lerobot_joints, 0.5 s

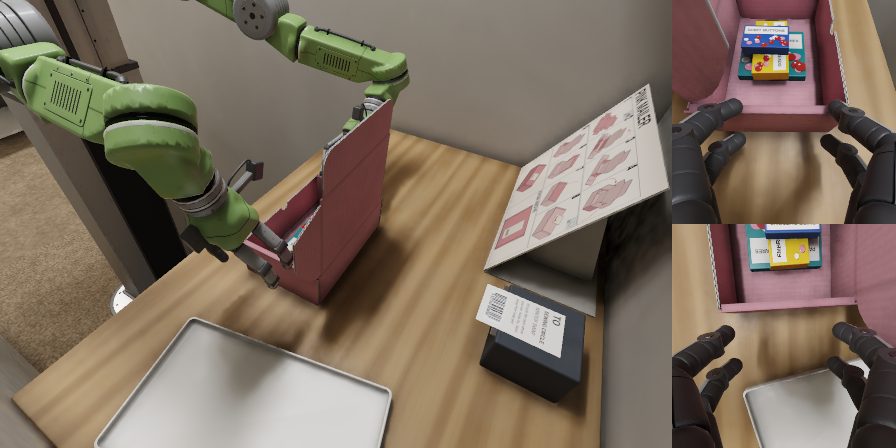R joints 5 -1 69 25 52 -110 32, 571 -166 913, 7 28 -96, 100 -3 7, 88, tips 18 -52 146, 18 52 147, -18 51 147, -18 -51 147. L joints 15 16 40 23 82 -112 18, 564 139 875, 1 -73 -68, -100 0 -1, 76, tips 19 47 146, 18 -45 146, -18 -46 147, -18 46 147. Torso joints 783. Base. Camera 854 -410 1318, -36 64 -68, 86 51 3
{"right_j1.pos": 4.8, "right_j2.pos": -0.9, "right_j3.pos": 69.2, "right_j4.pos": 25.0, "right_j5.pos": 52.2, "right_j6.pos": -109.8, "right_j7.pos": 32.4, "right_grip.pos": 70, "right_thumb_x.pos": 18.0, "right_thumb_y.pos": -52.1, "right_thumb_z.pos": 146.5, "right_index_x.pos": 18.4, "right_index_y.pos": 52.2, "right_index_z.pos": 146.9, "right_middle_x.pos": -18.4, "right_middle_y.pos": 51.1, "right_middle_z.pos": 146.8, "right_ring_x.pos": -18.4, "right_ring_y.pos": -50.9, "right_ring_z.pos": 147.2, "left_j1.pos": 14.5, "left_j2.pos": 15.7, "left_j3.pos": 40.3, "left_j4.pos": 22.6, "left_j5.pos": 81.8, "left_j6.pos": -112.2, "left_j7.pos": 17.9, "left_grip.pos": 60, "left_thumb_x.pos": 19.4, "left_thumb_y.pos": 46.8, "left_thumb_z.pos": 146.2, "left_index_x.pos": 18.4, "left_index_y.pos": -45.4, "left_index_z.pos": 145.9, "left_middle_x.pos": -18.4, "left_middle_y.pos": -46.1, "left_middle_z.pos": 146.7, "left_ring_x.pos": -18.4, "left_ring_y.pos": 45.5, "left_ring_z.pos": 146.8, "t1.pos": 783.0, "forward.pos": 0.0, "left.pos": 0.0, "turn_left.pos": 0.0}

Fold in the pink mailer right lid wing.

{"right_j1.pos": 14.3, "right_j2.pos": 5.6, "right_j3.pos": 67.4, "right_j4.pos": 24.9, "right_j5.pos": 58.5, "right_j6.pos": -107.0, "right_j7.pos": 24.7, "right_grip.pos": 72, "right_thumb_x.pos": 18.0, "right_thumb_y.pos": -53.0, "right_thumb_z.pos": 146.5, "right_index_x.pos": 18.4, "right_index_y.pos": 52.7, "right_index_z.pos": 146.8, "right_middle_x.pos": -18.4, "right_middle_y.pos": 53.2, "right_middle_z.pos": 146.4, "right_ring_x.pos": -18.4, "right_ring_y.pos": -52.9, "right_ring_z.pos": 146.2, "left_j1.pos": 14.1, "left_j2.pos": 16.6, "left_j3.pos": 38.8, "left_j4.pos": 22.1, "left_j5.pos": 80.4, "left_j6.pos": -111.3, "left_j7.pos": 17.7, "left_grip.pos": 61, "left_thumb_x.pos": 17.4, "left_thumb_y.pos": 45.7, "left_thumb_z.pos": 147.2, "left_index_x.pos": 18.4, "left_index_y.pos": -47.7, "left_index_z.pos": 147.1, "left_middle_x.pos": -18.4, "left_middle_y.pos": -46.2, "left_middle_z.pos": 146.4, "left_ring_x.pos": -18.4, "left_ring_y.pos": 45.2, "left_ring_z.pos": 146.9, "t1.pos": 782.3, "forward.pos": 0.0, "left.pos": 0.1, "turn_left.pos": 0.0}
